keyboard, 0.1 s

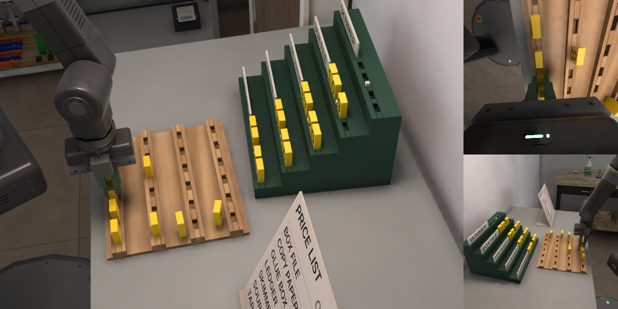R -271 852 754, 0 100 0, 98 0 19, 11. Base. Camera 901, -5 72 69, 100 6 0

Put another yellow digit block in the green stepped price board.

> d1 r7 x11
